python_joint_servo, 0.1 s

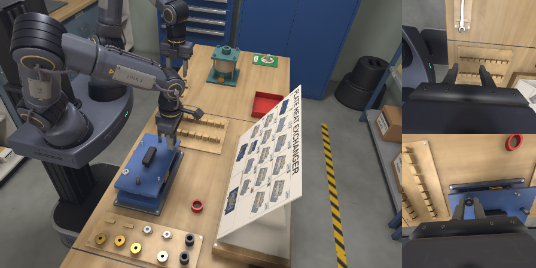R joints 4 31 24 103 -37 60 40, 444 -139 119, 0 -1 -100, 0 -100 1, 21. L joints -41 12 -24 111 -16 65 115, 371 156 202, 0 0 -100, 100 0 0, 50. Torso joints 482. Base. Camera 669 -753 756, -15 72 -67, 97 24 4
right.servo_j([0.062, 0.548, 0.412, 1.805, -0.647, 1.050, 0.702])
right.gripper.move(0.021)
left.servo_j([-0.708, 0.203, -0.416, 1.945, -0.283, 1.127, 2.005])
left.gripper.move(0.050)
torso.move(0.482)
base.move(0.000, 0.000, 0.000)

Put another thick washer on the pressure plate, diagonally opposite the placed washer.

right.servo_j([0.062, 0.558, 0.406, 1.813, -0.656, 1.031, 0.708])
right.gripper.move(0.000)
